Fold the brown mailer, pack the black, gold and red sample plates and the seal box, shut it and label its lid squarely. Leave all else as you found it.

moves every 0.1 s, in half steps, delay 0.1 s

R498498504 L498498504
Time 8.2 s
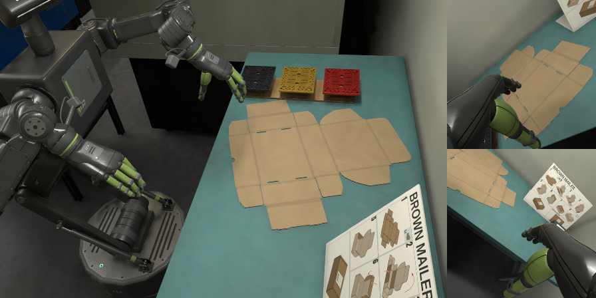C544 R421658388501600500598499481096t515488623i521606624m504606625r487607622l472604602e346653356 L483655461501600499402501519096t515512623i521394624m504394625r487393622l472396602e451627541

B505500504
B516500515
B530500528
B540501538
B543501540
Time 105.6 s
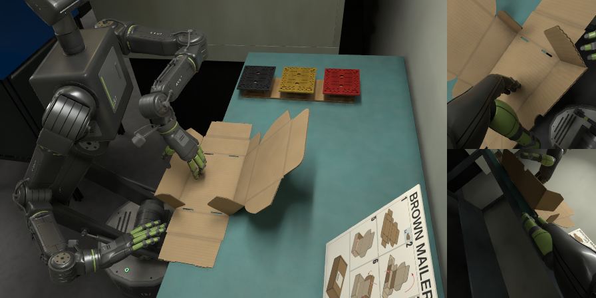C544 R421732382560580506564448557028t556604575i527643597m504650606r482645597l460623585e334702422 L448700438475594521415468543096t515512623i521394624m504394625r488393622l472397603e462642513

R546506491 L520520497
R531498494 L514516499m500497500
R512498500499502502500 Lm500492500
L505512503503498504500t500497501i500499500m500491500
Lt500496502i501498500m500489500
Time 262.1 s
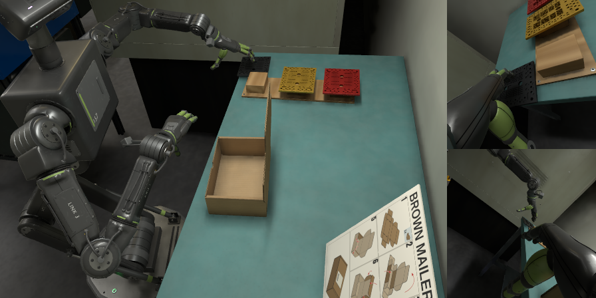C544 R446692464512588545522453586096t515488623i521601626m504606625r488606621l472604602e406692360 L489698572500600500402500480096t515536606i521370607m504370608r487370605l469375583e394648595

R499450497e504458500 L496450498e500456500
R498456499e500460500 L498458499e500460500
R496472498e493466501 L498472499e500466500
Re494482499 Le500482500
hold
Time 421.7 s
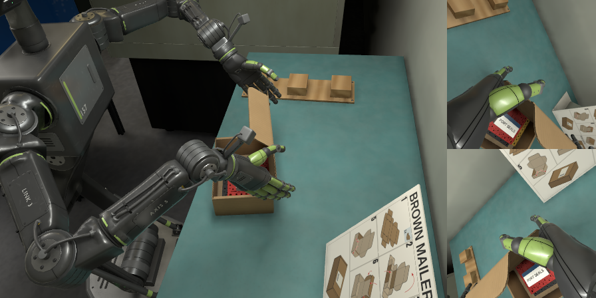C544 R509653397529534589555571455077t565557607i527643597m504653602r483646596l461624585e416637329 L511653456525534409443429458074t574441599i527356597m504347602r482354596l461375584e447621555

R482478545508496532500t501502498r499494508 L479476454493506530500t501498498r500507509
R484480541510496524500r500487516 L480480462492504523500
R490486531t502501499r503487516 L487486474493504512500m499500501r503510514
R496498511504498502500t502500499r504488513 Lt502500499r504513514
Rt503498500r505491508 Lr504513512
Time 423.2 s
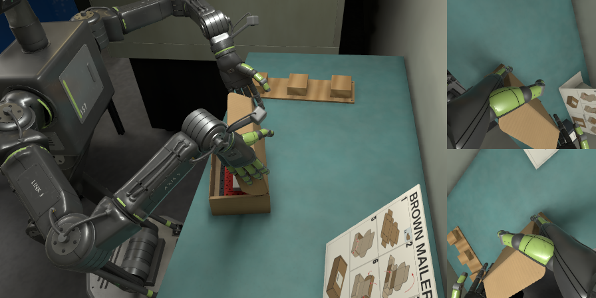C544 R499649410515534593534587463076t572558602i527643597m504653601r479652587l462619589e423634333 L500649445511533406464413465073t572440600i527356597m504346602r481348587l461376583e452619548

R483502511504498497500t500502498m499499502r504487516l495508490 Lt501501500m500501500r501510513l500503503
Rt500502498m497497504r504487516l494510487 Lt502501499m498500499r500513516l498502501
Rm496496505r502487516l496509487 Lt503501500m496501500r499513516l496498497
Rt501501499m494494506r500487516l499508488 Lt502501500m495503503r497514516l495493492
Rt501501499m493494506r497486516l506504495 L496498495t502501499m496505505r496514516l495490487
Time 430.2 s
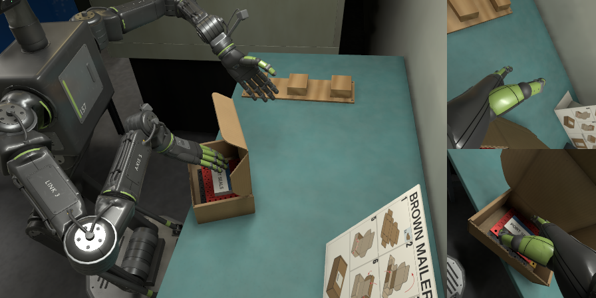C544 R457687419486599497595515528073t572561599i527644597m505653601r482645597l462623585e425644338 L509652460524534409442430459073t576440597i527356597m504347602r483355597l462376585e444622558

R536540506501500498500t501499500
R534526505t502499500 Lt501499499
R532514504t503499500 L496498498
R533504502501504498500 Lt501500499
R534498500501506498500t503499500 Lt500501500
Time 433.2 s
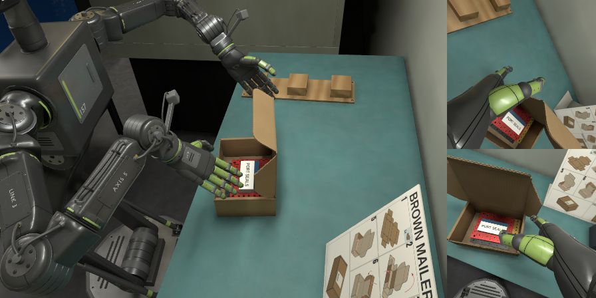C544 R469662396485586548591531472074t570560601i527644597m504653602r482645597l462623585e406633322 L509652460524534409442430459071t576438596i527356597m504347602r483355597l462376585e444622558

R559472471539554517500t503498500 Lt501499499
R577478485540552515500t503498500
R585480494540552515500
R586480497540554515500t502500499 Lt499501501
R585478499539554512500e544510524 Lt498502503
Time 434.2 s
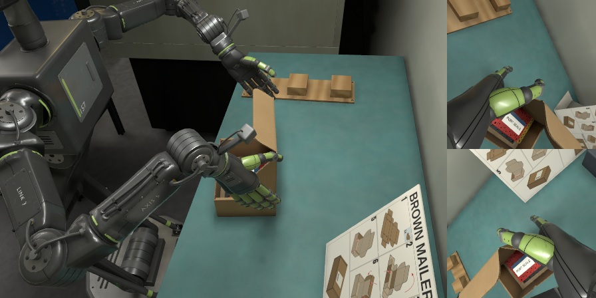C544 R503650388530542586540576449074t576559598i527644597m504653602r482645597l462623585e413635327 L509652460524534409442430459072t571439599i527356597m504347602r483355597l462376585e444621558

Rt500502498 Lt500501500
R499498502 Lt502501499e499526497
Rt501501499 Le499546493
Rt501501499 Lt502501500e499552490
Rt501501499 Lt502500499e499548490
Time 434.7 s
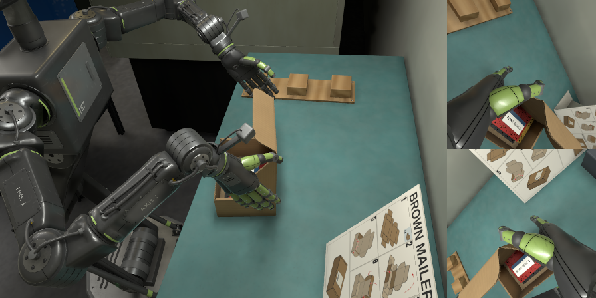C544 R503650388530543585540575448071t576562596i527644597m504653602r482645597l462623585e413635327 L509652460524534409442430459073t571439599i527356597m504347602r483355597l462376585e443626558

Rt501500499 Lt502500499e498550487
Rt500499500 Lt502500499e498554483
Rt499499501 Le497556480
Rt497499502 Lt502500499e496556477
Rt496499503 Le497554473
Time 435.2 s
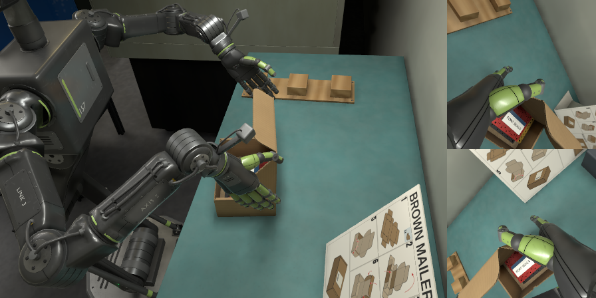C544 R502650388530543585540575448071t576562595i527644597m504653602r482645597l462623585e413635327 L509652460524534409442430458073t574440598i527356597m504347602r483355597l462376585e442640555

Rt496499503 Le494556469
Rt496499503 L499498502e495554468
Rt497499502 Le496536477
Rt498499502 Lt499500500
Rt500499501 Lt499500501
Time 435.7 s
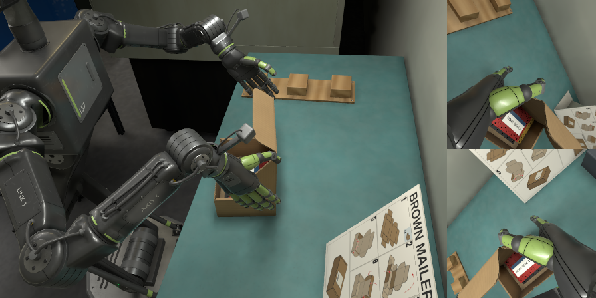C544 R503650388530543585540575448073t570561600i527644597m504653602r482645597l462623585e413635327 L509652460523534409442430459073t575440597i527356597m504347602r483355597l462376585e441653548

Rt501499500 Lt498500501
Rt502499500 Lt498500501
Rt503499500 Lt498500501l502504505
Ll505507509
Rt503499500 L497498501500498500500l506506507
Rt503498500 Ll503507507
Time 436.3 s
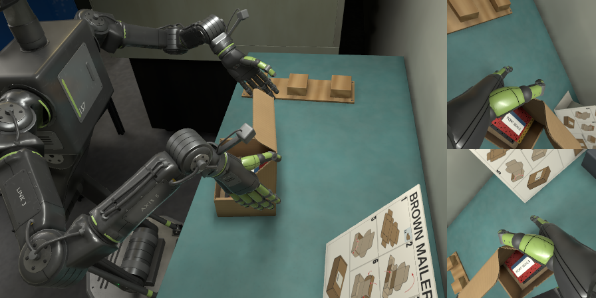C544 R503650388530543585540575448075t573559600i527644597m504653602r482645597l462623585e413635327 L509652460524534409442430459073t572440599i527356597m504347602r483355597l464380589e441653548

Rt503499499 Ll498514510
Lt501500500l496514510
Rt501501499 Ll498515509
Rt500502498 Lt501500500l499516507
Lt501500500l500516506
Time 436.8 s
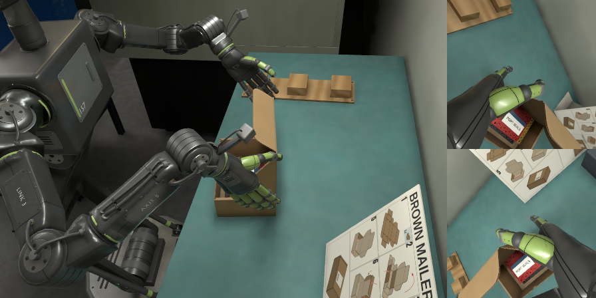C544 R503650388530543585540575448076t577557600i527644597m504653602r482645597l462623585e413635327 L509652460524534409442430458073t573440599i527356597m504347602r483355597l464398603e441653547

Rt499503498 Lt501500500l502517505
Rt499503498 Lt502500500l503517503
Lt502501500l504517502
Rt500502498 Ll505516500
Rl503496505 Lt501501500l506516499
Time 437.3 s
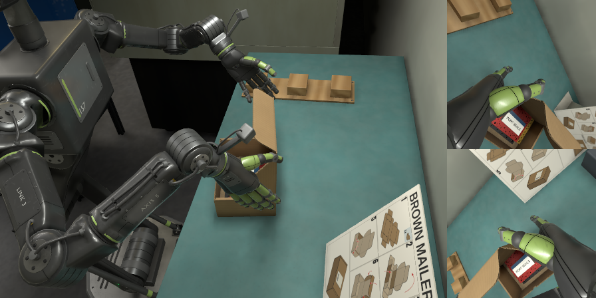C544 R503650388530543585540575448072t576561597i527644597m504653602r482645597l462623585e413635327 L509652460524534409442430458073t575440599i527356597m504347602r483355597l467426611e441653547

Rt501501499l504496505 Ll507515498
Rt502500499l505497505 Lt501500500l507515496
Rl501496505 Lt501500499l507514495
Rl498487511 Ll507514494
Rt499499501l496486511 Lt501499499l507513493
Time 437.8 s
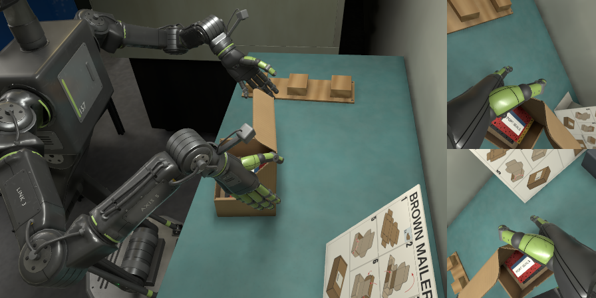C544 R503650388530543585540575448071t577563595i527644597m504653602r482645597l466619591e413635327 L509652460524534409442430458074t577441599i527356597m504347602r483355597l474450608e441653547

Rt497499502l497485510 Lt500499499l508512492
Rt496499503l499484508 Ll508511492
Rt495499503l500484507 Lt500499499l509506493
Rt495499503l501483506 Lt500499498l507501496
Rt496499503l503483504 Lt500499499l506499497
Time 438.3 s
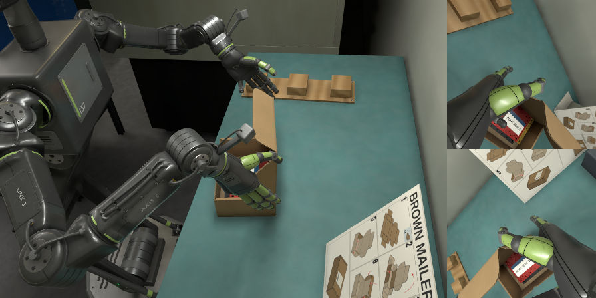C544 R503650388530543585540575448072t573562598i527644597m504653602r482645597l462594607e413635327 L509652460524534409442430458073t577440597i527356597m504347602r483355597l480470596e441653547

Rl505484503 Lt500499499l505498497
Rl506484501 Lt499499500l504498498
R499498506t501499500l506484500 L501496498l504498498
R502500533t503499500l506484499 L509494489499504502500t498500501l504498497
R507502558t503499500l507485497 L513492480498506504500t497500502
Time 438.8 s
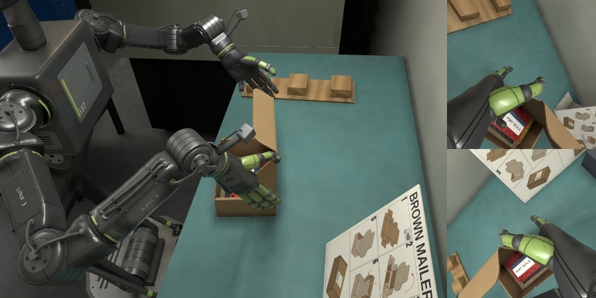C544 R503650389530543585540575448073t569560600i527644597m504653602r482645597l470567611e414635327 L509652460524534409442430458071t576438596i527356597m504347602r483355597l483472590e441653547

R507504566t503499500l507485496 L514490475500506504500t497501502l503498497
R505500557499502502500t503498500l506486495 L508492477t497501502l503498497
R498496545497502505500t503498500l507487494 L498494478502500505500t497501502l503499497
R491494534496502507500t503499499l507487493 L489494478503498506500l503499496
R489494528496502507500l508489493 L487494477504498509500l503499496
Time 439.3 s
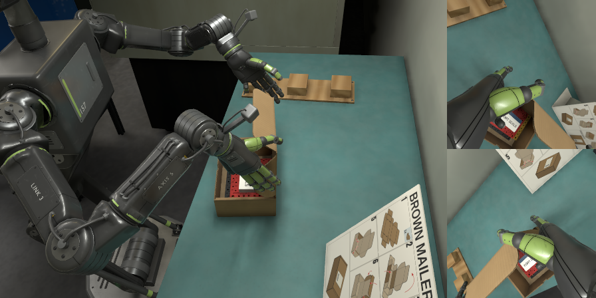C544 R505651403530544585538576447076t575558600i527644597m504653602r482645597l474545606e422637334 L512651454520535408444427460072t572439599i527356597m504347602r483355597l485473583e447652541

R490494526496502507500l509493494 L486496476506498510500
R491496525501502507500t500502498r500499501l507500497 L484496475507496513500t502500500l502498497
R491494520502500508500r500499502l505502499 L484496475508496511500r499500501l501498497
R494494511t499503498r499498503l505503499 L490494485505498507500t503501499r500502503l501498497
Rt499503498r499497504l505503499 L494496494t503502500r500503505l501498496
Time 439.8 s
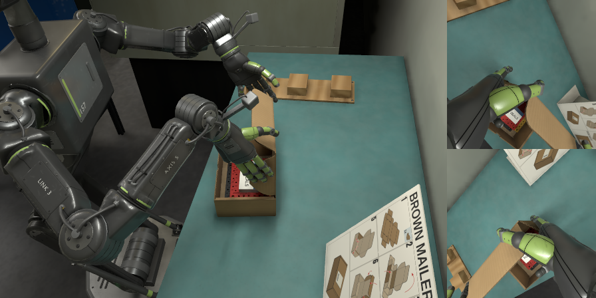C544 R502650410528547584532577445074t576559598i527644597m504653602r483646596l480529596e427636337 L508650448519542411452425454073t572440600i527356597m504347602r482354596l486472577e452650534

R496498503r498496504l504503499 Lr501505506l501499496
Rt500502498l504503499 Lt502501499l501499496
Rt501501499r499500499l504503498 Lt502501499r501503503l501499496
Rt501500499r500501498l504502498 Lt502500499r501499498l500498496
R497498501502500501500t502500499r501502497l504502498 L497498496500498500500t501499499r501496494l500498497
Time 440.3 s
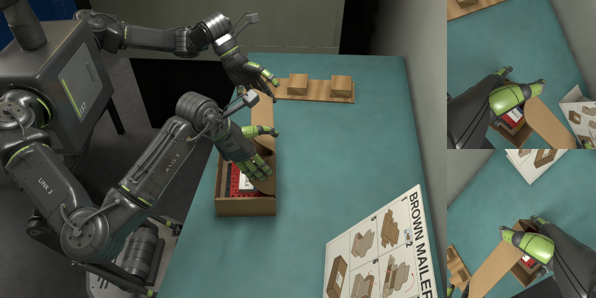C544 R502650410527548584532578445071t576563596i527644597m504653602r481643599l483528592e427636338 L508650447518543412454425454075t576442598i527356597m504347602r482358601l487471570e453650533

R497496501504498505500r502502497l504502497 L492498486503498504500r500495492l500498497
R496494503506496506500t500500499r502501499 L485496478504498505500t501499499r499495493l500498496
R496492503509496505500t499499501r502499502l503502497 L483494472503498506500t501499499r498497497
R495494502511496506500t497499502r501496506l503502497 L482492474501498510500r497503505l499498497
R494494499512496507500t496500503m500500501r500495507l503502497 L482492479496502511500t500499499r497505508l499498497
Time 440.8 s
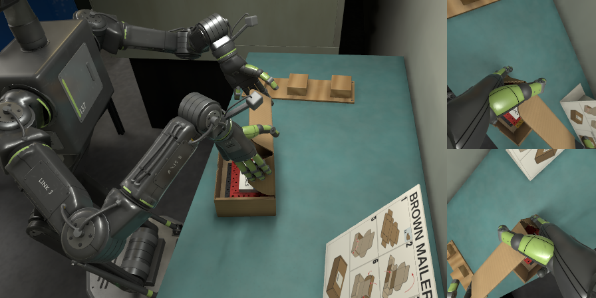C544 R502649410524545586530581450071t577563595i527644597m504654601r483647594l485527586e428636338 L506650443518546413457424451073t577440597i527356597m504347602r482350590l486468564e455649529

R490494497515496506500t495499503m500499501r499494508l503501497 L483492486488506514500r498506508l499498497
R487496495516494504500t495499503m500499501r497494507l503501496 L485490498477510517500t499499500r500509511l499498497
R485498494515494502500t496499503r496497502 L487490507471512519500r503512513l499498497
R490498497511498501500r495505493l502502497 L491492509480506512500t498500501r504509510l499498497
R495498502t499499501r497505493l501502497 Lt498500501r504502501l498498497
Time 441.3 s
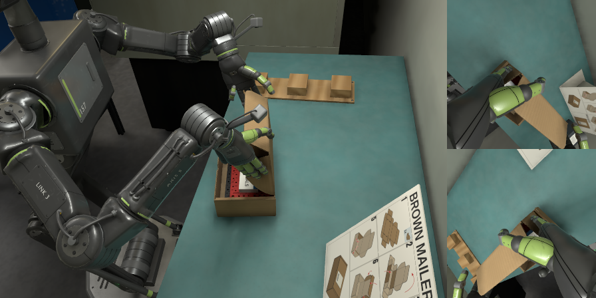C544 R499648409518534592528588462072t570561599i527644597m504653602r482641602l486527579e424638336 L502648440506535407466413465072t577439597i527356597m504347601r481357600l485465559e454651528

Rt502499500r499506493l501502497 Lt498501502r502495493l498498497
Rt503499500r502506493l501502497 Lt497500501r500495493l498498497
Rt503499500i500501498m499499501l501501496 Lt498501501r498493490
Rt503498500i500502497r502501499l501501496 L500498500500502500500t498500501m500501502r496494492l499499499
Rt503498500i499500499m498498503r501499501l501501496 Li499501501m500504505r498499500l499500500
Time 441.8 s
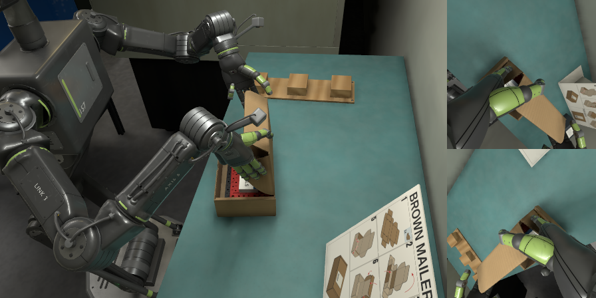C544 R499648409518533593528589463075t572559600i527644596m505654601r481648594l487529573e424639336 L501647440506532406467411468073t573439598i527356596m504346600r484354595l482462554e453652529

Rt503498500i500499502m498497504l500502496 Lm501506507r500503505
R497500501501498498500t503499500m498495505r501498502l500502497 L496502498t501500500i499502502m501506508r501505506
R494514503500494496500t502500499m498498502l500502497 L490516497500504496500t502501500r501503504
R489530508498492492500i500499501m499499500l500502496 L482532495500508491500i501500500m502505506
R484536509495490488500t501501499i500501499m500499500 L475540495501512487500t502501499i501499499m501503503l499500500
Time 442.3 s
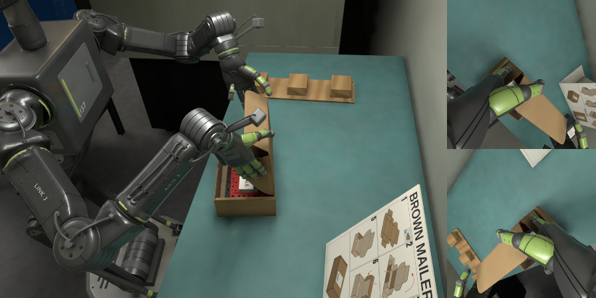C544 R499649409516533593530588464076t576557600i527644596m503653603r482645597l487531567e423639335 L501649440504533406466412467072t573440599i526358598m505348604r482355597l481461554e453653529

R479534509495486484500t500502498i500503495m502499500l499502497e479512488 L471538498502514483500t502501499i502498498m499497496e479520522
R472530505492484477500i500503495m503499501l499502497 L466534500504518477500m498494492e476516528
R462524502490482472500t500502498i500505493m504499502l499502497 L461530504507520472500t504505500m496495492
R461524501487478470500t503496499m504497505l499502497 L459528505508522468500t507512500i500502503m497495492
R463524500486476472500t508487499i502505492m504494507l499502497 L461528504510522469500t507514500i499505506m499501500
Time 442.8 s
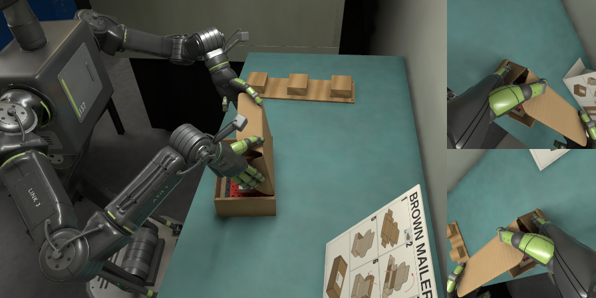C544 R492658410511538592550578462076t577559597i526647592m504654601r483645597l486534561e416643331 L493658441499538408445422469079t579443597i527354594m504344598r483355598l480462554e447657535

R477516501490484481500t508486500i501499502m503495507l499502497 L474518502507516479500t507515500i499508509m502503504
Rt507486500i500496506l498502497 Lt500502501i498508509m502504506
R496498503t501498501i499494508m499498503l498502497 L495502497t494490502i497509510m502502504
Rt495509501i499495506m497499500l498502497 Lt492485501i497510510
Rt492515500i499495505m495504495 Lt492486500
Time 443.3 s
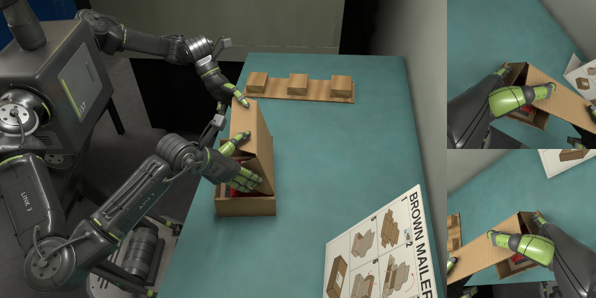C544 R487662410507544589564567462091t587543597i527647593m507652605r483645597l483537556e411643328 L489663442496544410431434471089t585455598i527356596m504346601r483355598l480462554e443659539

Rt493513499i500493508m494505492l499501499 Lt495490500
Rt494510498i501490511m496505493 Lt497497501i501506505
Rt498502499m501500499l499500500 L495500497t500504502i504504504
R497498505t502494500i503489511m504498503 Lt505514501i506502501
Rt505488501i504489511m504497504 Lt506515500i507500500
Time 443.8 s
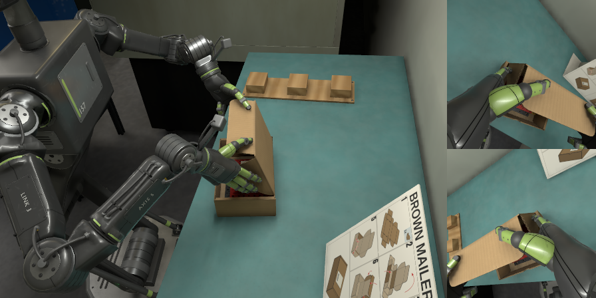C544 R487662409507544589564567462077t580558596i526644596m501656597r483645597l481539554e410643328 L489663442496544410431434471080t582448599i525359599m505346602r483355598l480462554e443659539

Rt506486501m502498503 Lt503487489i500498498l497501500
Rt504489501i502492509 Lt500481490i497499500
Rt501497501i499495506 Lt496480492i494501502l497501500
Rt495511500i497498502 L497500501499502502500t493486495i494504505
Rt492516500i495500500 Lt496488493i496507509
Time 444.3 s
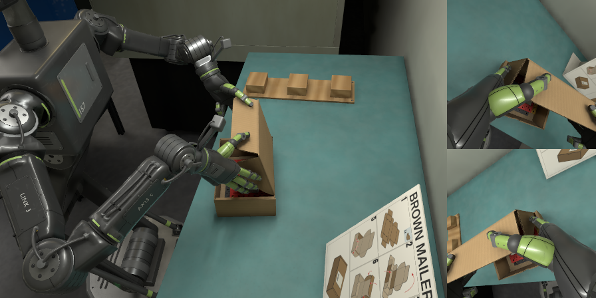C544 R487662409508544589564566461090t587543597i529641600m504653602r483645597l481539554e410643328 L488662441496544410431434471077t588442590i526354593m505346602r483355598l477463554e443659539

Rt492515499i496504494 Lt497489490i499510511
Rt495510498i498505493 Lt497492491i503510511
Rt499503499i502504493 Lt496497497i506506505
Rt502498499i506500498 Lt493500503i508503502
Rt504494499i509496504
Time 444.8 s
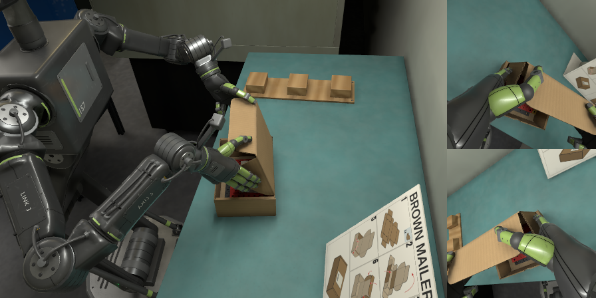C544 R487662410507544589565566462078t581557595i523647591m504654601r483645597l481539554e410643328 L488663442496544410431434471063t585430579i525358599m505346602r483355598l476463554e443659539

Rt506490498i509493509m501498502 Lt499503508i500498498
Rt501500498i508495508m501498503 Lt498502509i500497497
Rt496509498i505495507 Lt495501510i499497497
Rt492512499i501493508m499500500 Lt492499508
Rt492510500i496490512 Lt490496506i501503504m500501501
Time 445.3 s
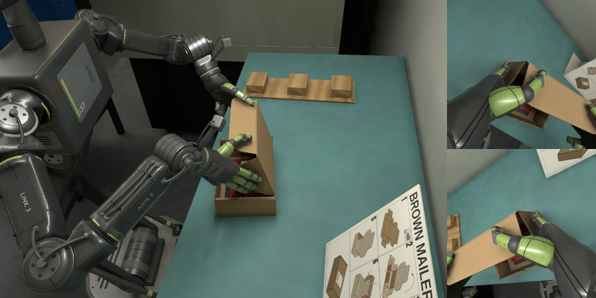C544 R487663409508544589564567461080t584554593i531646594m505653603r483645597l481539554e410643328 L488662441496544410431434471070t585435587i526354593m505346601r483355598l476463554e443659539

Rt496507498i493489512 Lt490495502i503507508m500502502
Rt501504495i492490510m500501499
Rt506498494i495500499
Rt508492495i500506493 Lt501499496i503502502m500499499
Rt500497501i506506494 Lt501498494i504503502
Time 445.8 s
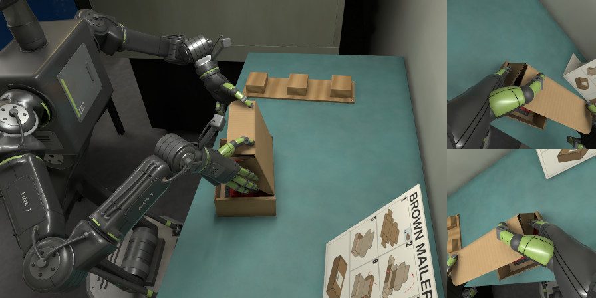C544 R487662409508544589564566461068t582563589i521638603m504653602r483645597l481539554e410643328 L488662442496544410431434471069t581436591i525356596m504348603r483355598l476463554e443659539

Rt492503505i512505494 Lt501497493i505504503
Rt490506505i515504494 Lt498495495i504506506
Ri515503493 Lt495492497i503507508
Rt498501501i512503493 Lt493490499i501506508
Rt501499499i505504493
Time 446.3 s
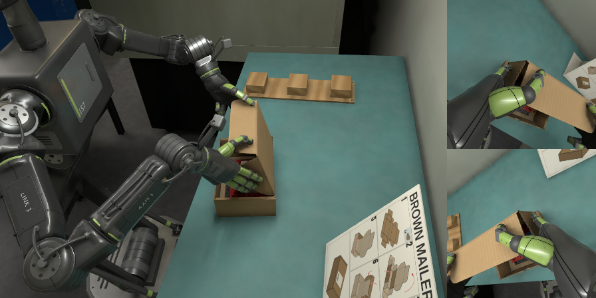C544 R487662410507544590564567462075t580561592i533648591m504654602r483645597l481539554e410643328 L488663441495544410431434471068t585434583i529356595m504346602r483355598l476463554e443659539

Rt501502495i495505493m501500499 L498500499
Rt500505494i486501499m501500498 Lt500502503i497501501
R504500502502500505500t496507495i490495509m502500499 L504502497498500508500t500503505i496501500
R513506501505502519500t492509496i496492511m502497502 L516506495497498521500t499504506i495500499
R516514500505504528500t490511496i500494509m502495506 L522510494497498530500t496502505i497502501
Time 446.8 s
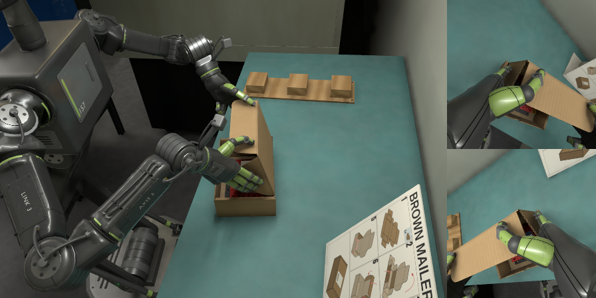C544 R487662410507544590563568462075t581563586i526650588m504655598r483645597l481539554e411644329 L489662441495544410432433471068t586434585i526355595m504346602r483355598l476463554e443659539

R510524499503500524500t487514496i500491511m500495508 L516518495501502523500t492497503i499504504
R499532497498494512500t485517495i500487514m498494508 L506524497503506511500t486490501i503506507
R489536496496490500500i500488513m497498503 L490530497507512499500
R483538498495488497500i500488511m499502498 L483532498508514493500
R488530498498492504500 L490526497505510498500
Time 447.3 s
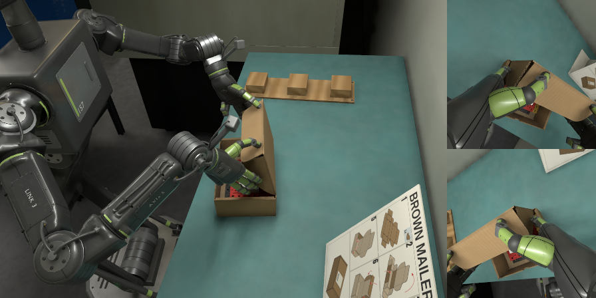C544 R489665410502545589560571463066t586563582i526641600m504648608r483645597l481539554e414644331 L491664442490544411437428471074t589441587i525357597m504346602r483355598l476463554e445658537

L498520495t489489501i502499499
Lt485484500i503500501
R502520501 Lt480479499i504501502
Lt477477499
R497518501 L500514496t473476498i503504505
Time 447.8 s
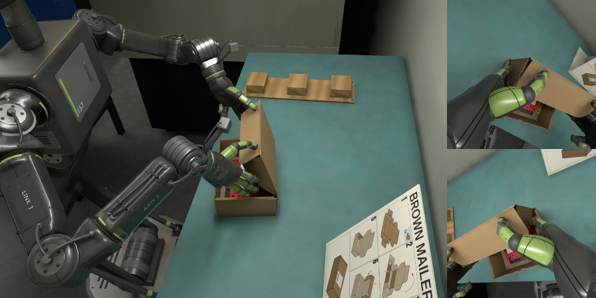C544 R487666410501547588564568463063t586566581i526635605m504652604r483645597l481539554e412644330 L490666442490546412433432472072t588438586i527355596m504346602r483355598l476463554e444659538

R493510501501500510500 L496510498501502510500t468476496i503506506
R490502501501500507500 L492504498502502508500
R488496500502500505500i502513486m500502496l497499500 L488502500501504507500
R487494499501498503500 L486502501500504504500t506509499i499503503
R482500499498496499500i502513485m500503496l497499500 L481506501502504501500t510513498i498505505
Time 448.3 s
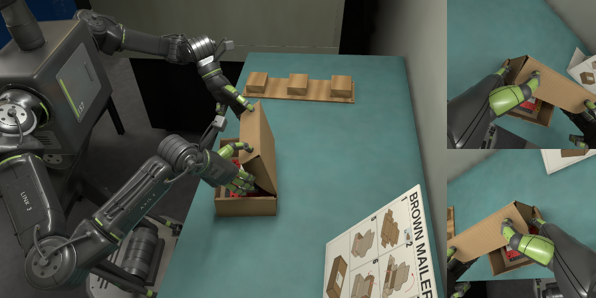C544 R485665410501547588564567463056t575574582i526637603m504652604r483645597l480538554e411644329 L488664442490547412431433472059t574425587i528355595m504346602r483355598l476463554e444658538

R480508498497496494500i500503496m500504495l498499500 L478510502502506496500t510513497i497506506
R476514498496494491500i500497504m500506492 L476512503502508492500t504507499i497505506
R476514498496494491500i499494507m501506492l499500500 L477512501503508490500t499499501i498505506
R485510498497496496500i499490512 L484506500t497496502i500503504
Ri500487514m500500499 Lt497495502i502502503
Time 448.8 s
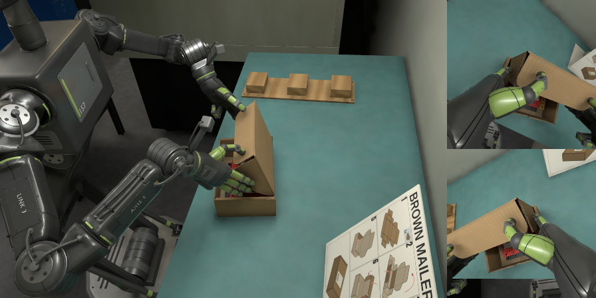C544 R480667410501551586571560463061t572576581i527647592m504657598r483645597l477537554e406644326 L483667442489551415425439473070t583438585i524358598m504346602r483355598l476463554e442659541

Rm500497504 L498498499500502500500i505500500
Ri501491509m500495506 Li506499499
Ri502498502 Li507498496
R496502503i503505495 L500498500i507497494
Lt499500500i504495493
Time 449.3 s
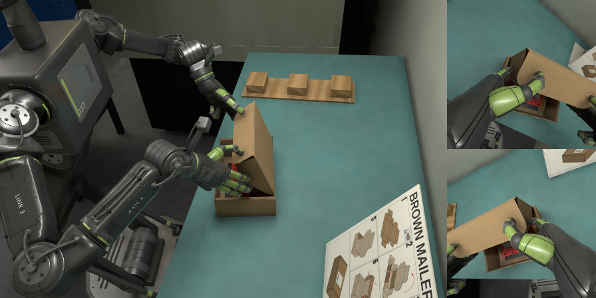C544 R480667409501551586571560463054t572576581i527636604m504654601r483645597l476537554e406644326 L482667442489551415425439474067t580433587i528356597m504346602r483355598l476463554e441659541

Li501495493
Li497495493
Li494495492
Li493497494
Lt499499499i496502502m501501501
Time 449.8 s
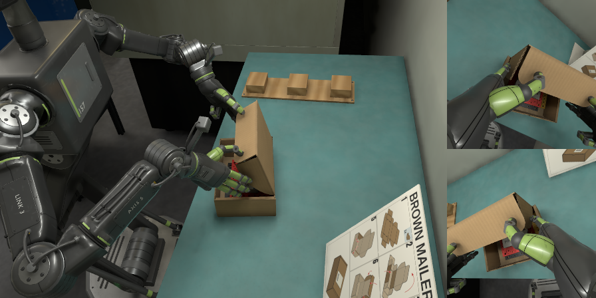C544 R479667410501551586571560463055t571577581i528642598m504653602r483645597l476537554e406644326 L482667442489551415425440474070t579433587i528350587m504346601r483355598l476463554e441659541

R500500500 L500498500498500499500t501501500i501507510m502502502
R512490500504504505500 L510486499494494503500t502501501i503507511m502503503
R525476500510510508500 L524472497491488509500i503506508m503503503
R530466499514514512500 L530464496490486510500i504508510
R529462498515514515500i498502498 L525462496490486515500i505509510m501500500
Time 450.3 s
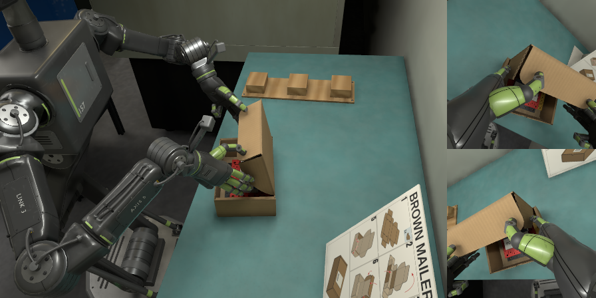C544 R482665410503548587568563463055t571577581i528642598m504653602r483645597l476537554e408644327 L485664442491548413428436472067t581433588i525354594m505348603r483355598l476463554e442659540

R524460497514514517500i497503497 L523458496489486517500i506510509m499498498
R523458499511514517500i497502497 L523458496490486518500i505504503m498498498e522482485
R528462499511514522500i500502497 L527462497491488520500i502499498
R533468498510514524500i503505493 L533468498494488524500t499500500i499494493
R539476499508514527500i506505493 L539474496496488528500i496491490
